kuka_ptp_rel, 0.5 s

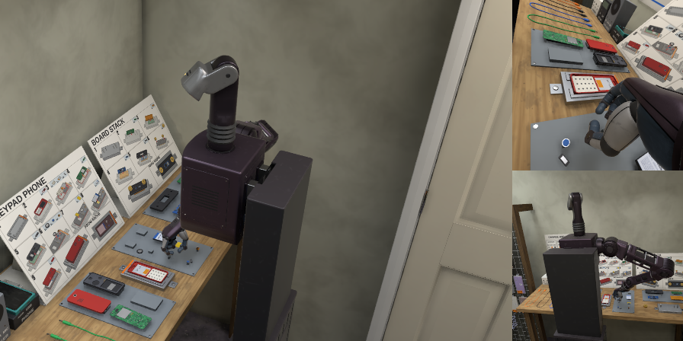R joints 1 70 -59 122 48 -22 6, 234 -161 893, -19 17 -97, 67 74 -1, 5, tips 15 27 90, 15 52 92, 5 37 63, -9 34 56, -18 33 50. Torso joints 829. Base. Camera -373 1086 2077, 25 -81 -53, -93 -34 9

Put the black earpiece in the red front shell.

PTP_REL {A1 -35.83, A2 -2.66, A3 29.95, A4 2.04, A5 -32.46, A6 2.21, A7 32.10}
GRIP(4.8)
